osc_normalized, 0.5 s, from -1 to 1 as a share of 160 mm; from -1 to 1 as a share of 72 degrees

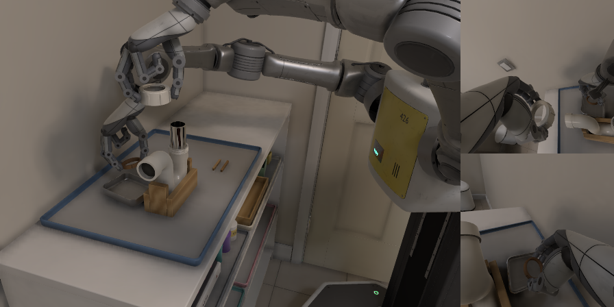R 772 12 97, -23 9 -97, 95 22 -21, 40, tips 14 22 134, 26 78 136, 6 78 135, -11 46 60. L 687 165 320, 0 0 -100, -98 -18 0, 50, tips 13 -17 134, 26 -84 135, 7 -82 135, -11 -47 60. Camera 604 825 539, -8 -88 -46, -100 7 4

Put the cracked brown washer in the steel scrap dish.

[0.005, 0.002, -0.246, 0.000, 0.000, 0.000, 0.50, 0.000, 0.001, 0.000, 0.000, 0.000, 0.000, 0.000, 0.000, 0.000, 0.000, 0.000, 0.000, 0.000, -0.001, 0.000, 0.000, 0.000, 0.000, 0.33, 0.000, 0.000, 0.000, 0.000, 0.000, 0.000, 0.000, 0.000, 0.000, 0.000, 0.000, 0.000]
